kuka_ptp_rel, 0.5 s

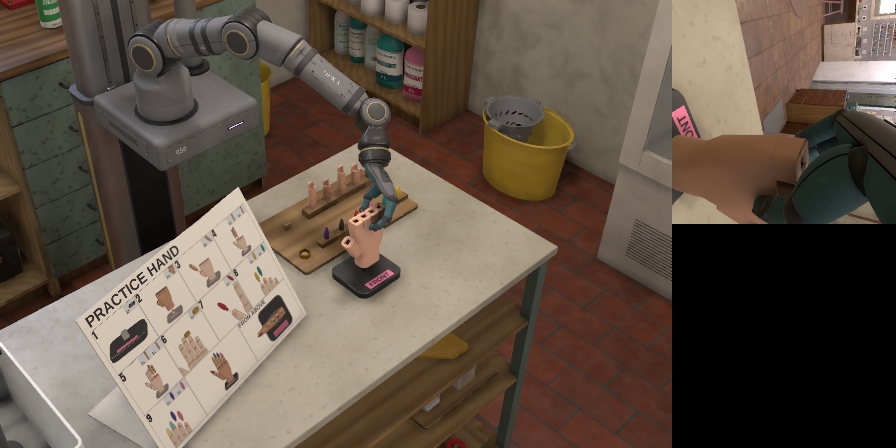R joints -20 62 2 58 -64 51 46, 662 84 146, -1 -62 -78, 100 0 -1, 22, tips 13 22 104, 18 56 105, 4 56 105. Torso joints 591. Base. Camera 1618 -879 1251, -57 52 -63, 67 74 0

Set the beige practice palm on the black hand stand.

PTP_REL {A1 -0.46, A2 3.24, A3 -0.95, A4 -1.32, A5 -0.63, A6 -1.23, A7 2.03}
GRIP(7.4)
